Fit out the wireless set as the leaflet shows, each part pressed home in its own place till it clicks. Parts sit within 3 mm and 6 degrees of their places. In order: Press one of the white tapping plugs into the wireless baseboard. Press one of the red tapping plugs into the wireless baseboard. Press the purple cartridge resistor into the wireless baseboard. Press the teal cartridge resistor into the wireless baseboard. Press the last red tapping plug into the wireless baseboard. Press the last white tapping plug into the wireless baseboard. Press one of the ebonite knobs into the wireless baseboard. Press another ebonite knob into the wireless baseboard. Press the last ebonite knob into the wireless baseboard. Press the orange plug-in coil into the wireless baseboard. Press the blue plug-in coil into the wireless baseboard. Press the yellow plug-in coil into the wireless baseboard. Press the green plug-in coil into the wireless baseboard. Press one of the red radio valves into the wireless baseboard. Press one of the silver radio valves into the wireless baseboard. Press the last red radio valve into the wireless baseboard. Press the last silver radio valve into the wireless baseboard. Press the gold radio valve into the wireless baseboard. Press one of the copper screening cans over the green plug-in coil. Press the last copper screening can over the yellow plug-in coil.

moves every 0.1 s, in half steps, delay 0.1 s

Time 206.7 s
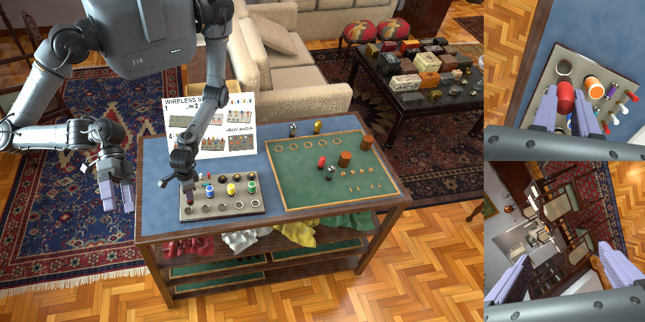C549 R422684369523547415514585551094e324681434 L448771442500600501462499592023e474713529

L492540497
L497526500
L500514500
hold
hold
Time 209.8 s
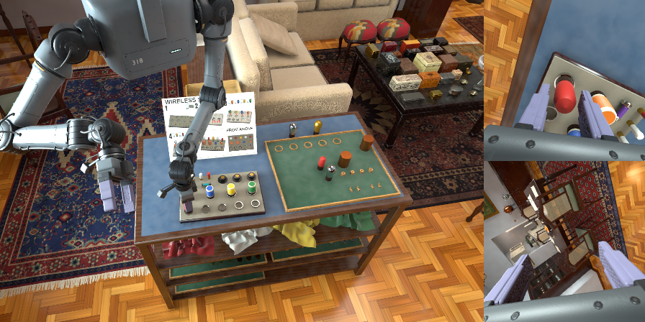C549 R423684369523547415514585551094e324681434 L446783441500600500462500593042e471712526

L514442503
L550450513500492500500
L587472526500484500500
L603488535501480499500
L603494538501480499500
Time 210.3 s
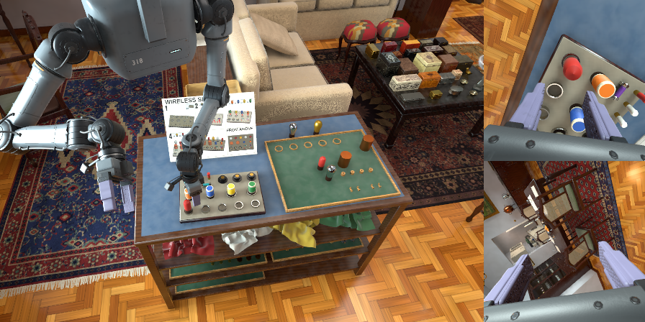C549 R422684369524547415514585551094e324681434 L457773443500600500456500590055e475713532

L600498541500480500500
L599500548500480500500
L597500552501482499500
L596498553501482499500
L594500555500482500500
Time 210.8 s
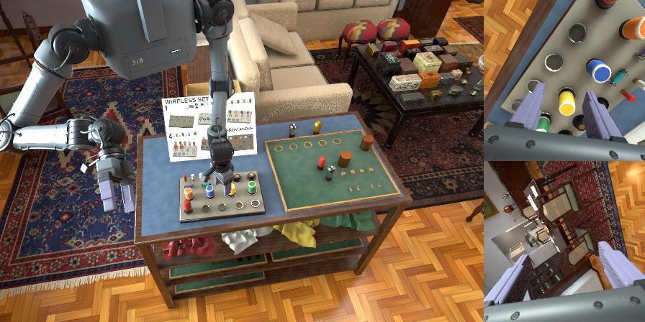C549 R423684369524547415514585551094e324681434 L485772455500600500440500580055e479714545

L591500560500482500500e480498537
L587500564501482499500e477498534
L587500567501480499500e479496527
L584500570500480500500
L581500573500482500500
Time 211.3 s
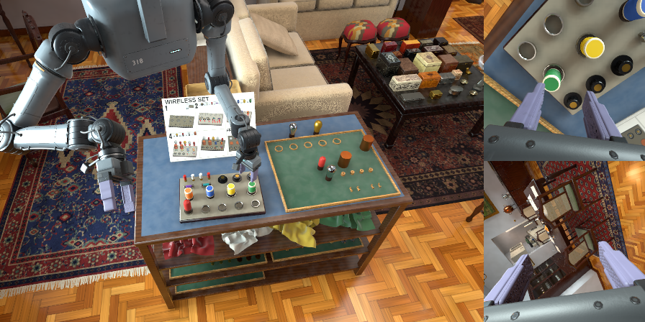C549 R423684369524547415514585551094e324681434 L512772474499600500425499567055e472713555

L579500577501482499500
L576498579500482497500
L572498581499482499500
L569500583500480500500
L566500586501480499500
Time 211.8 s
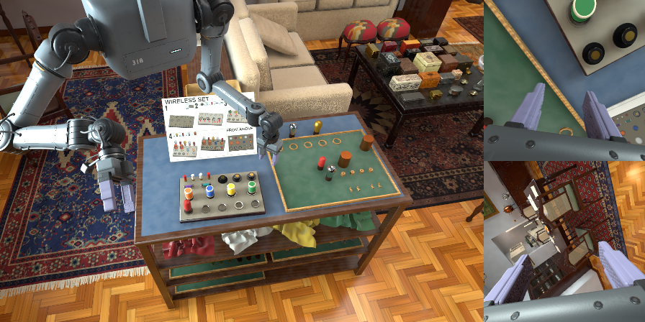C549 R423684369524547415514585551094e324681434 L532771493500600499416500554055e466712555

L563500589501482499500
L560500592501482499500
L557500591501480499500
L553498596500480500500
L549498597500480500500
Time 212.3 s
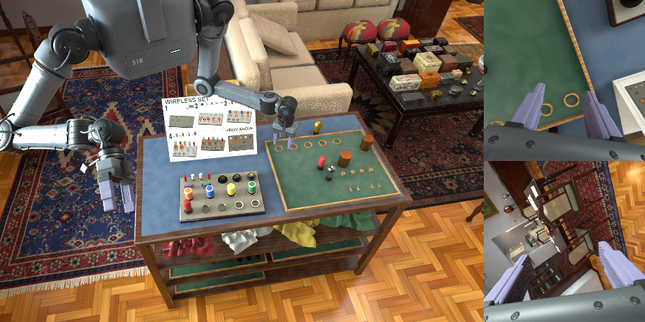C549 R422684369524547415514585551094e324681434 L549771518500600500407500537055e464713549

L546500597501480499500
L543500599501480499500
L537502599501480499500
L532504590500480500500
L524508576501484501500
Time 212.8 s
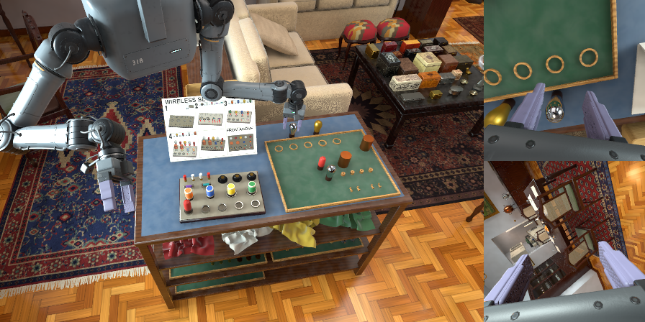C549 R423684369524547415514585551094e324681434 L561771545500600500402500519055e471714544

L517512560503488500500
L510518537501492499500
L502522514
L500514503
L500504500
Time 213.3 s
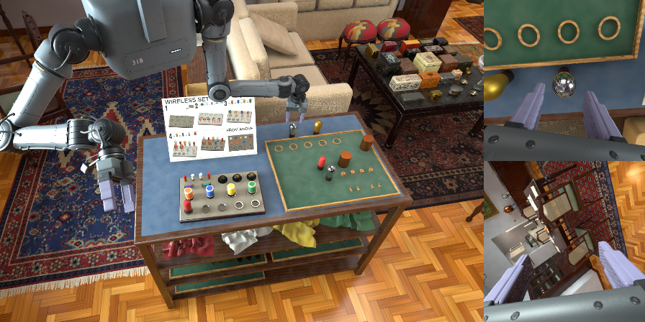C549 R423684369523547415514585551094e324681434 L565776558500600500400500509055e476714543

hold
hold
L501518499500498500500
L501534499
L501538499
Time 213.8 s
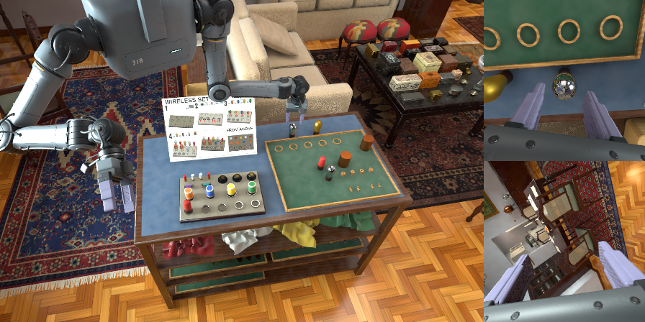C549 R423684369523547415514585551094e324681434 L566778558500600500400500509055e477714543

L500534500
L500528500
L500520500
L500510500
hold
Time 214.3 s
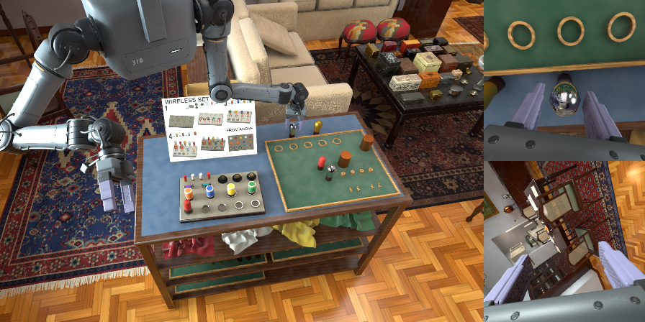C549 R422684369523547415514585551094e324681434 L566786558500600500400500508055e478714542

hold
L500500500500500500494
hold
hold
hold
L500500500500500500494
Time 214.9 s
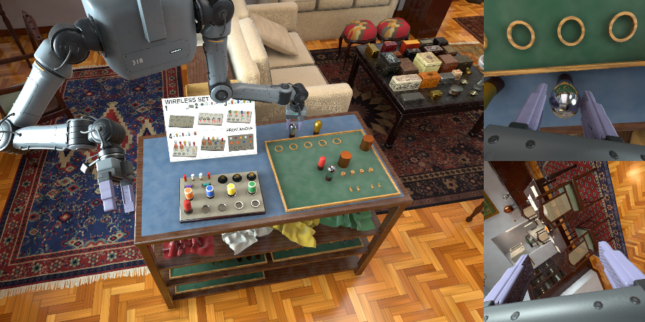C549 R422684369523547415514585551094e324681434 L566787558500600500400500508049e478714542

hold
L500500500500500500494
hold
L500500500500500500494
hold
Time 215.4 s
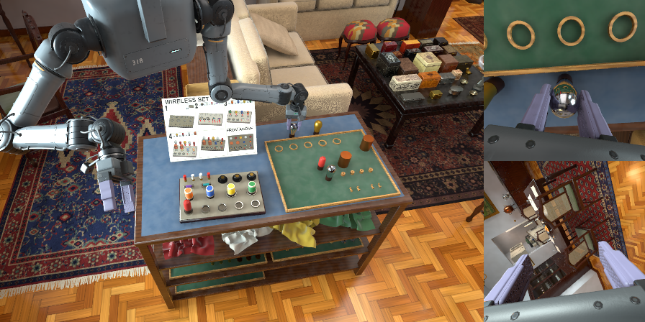C549 R422684369523547415514585551094e324681434 L566787558500600500400500508039e478714542

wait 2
L500482500
L500460500
L500444500
L500442500
L500462500
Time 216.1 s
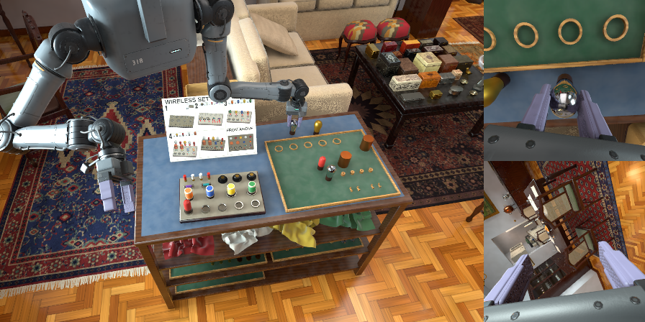C549 R422684369523547415514585551094e324681434 L566779558500600500400500508039e477714543

hold
hold
hold
L495486474500504500500
L487474444500510500500
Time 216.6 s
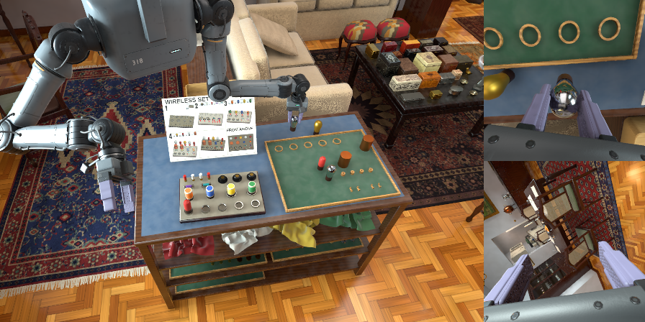C549 R423684369523547415514585551094e324681434 L565774558500600500400500509039e476714544

L478476417500514500500
L471484404500516500500
L467488400500516500500e469498504
L463490401499516501500e473498506
L459490402499516501500e478496512
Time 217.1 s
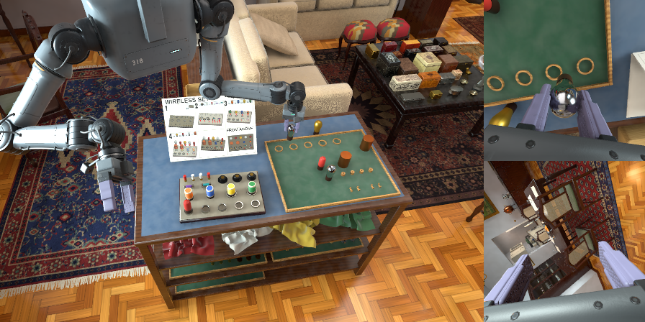C549 R422684369523547415514585551094e324681434 L557768531500600501403500524039e468714547

L454492401499516501500
L451492403499516499500
L449492406499516499500
L447492410499516501500
L444492410499516501500
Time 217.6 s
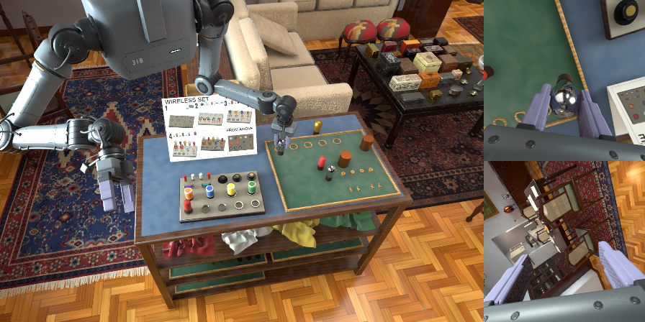C549 R422684369523547415514585551094e324681434 L544766508501600500407501537039e465713552

L440492411500516500500
L435494415500514500500
L432492418499514501500
L431492419499516501500
L427492421499516501500
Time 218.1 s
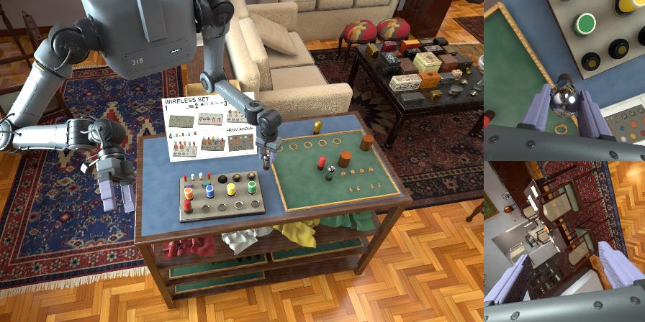C549 R423684369523547415514585551094e324681434 L526764484501600500413500550039e470713556

L425492425499514501500
L422492428500514500500
L419492430500516500500
L418492434499516501500e510504469
L413492436499514501500e504504463
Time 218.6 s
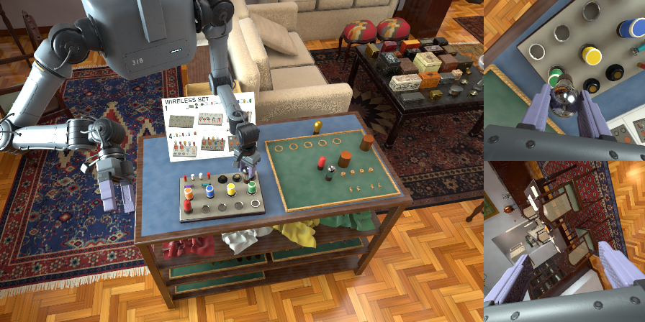C549 R423684369523547415514585551094e324681434 L504762464501600500422501562039e478714552

L410494438499514501500e506502459
L410496441500516500500e505500458
L407502447500516500500
L407510452499516501500
L414524460499514501500
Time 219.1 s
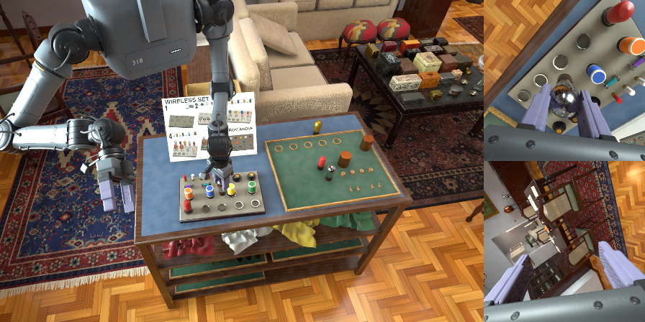C549 R422684369523547415514585551094e324681434 L479762449501600500432501573039e480714541

L425538466499512501500
L448546480500510500500
L471548489500508500500
L489542497
L497530500
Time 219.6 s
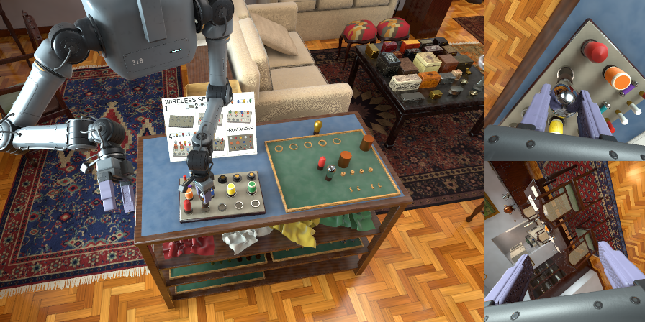C549 R422684369523547415514585551094e324681434 L464773443501600500439501579039e477713532

L500516500
hold
hold
hold
L500504503
L499510501
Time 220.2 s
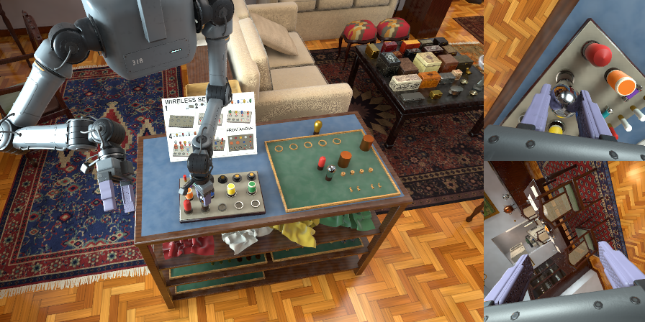C549 R422684369523547415514585551094e324681434 L464776443501600499439501579039e477713532

L500514500
L500512500
L500512500
L500514500
L500514500
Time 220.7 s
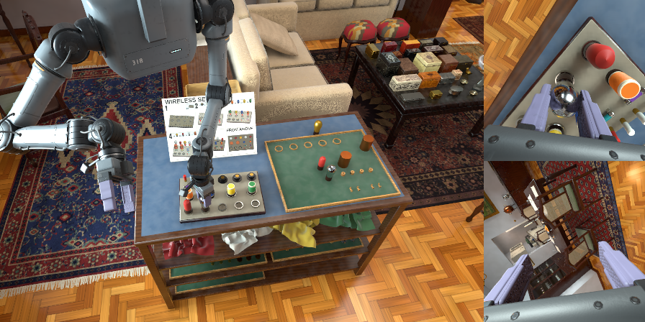C549 R423684369523547415514585551094e324681434 L464779443501600499439501579039e477713532

L500514500
hold
hold
L500504500
L500498500
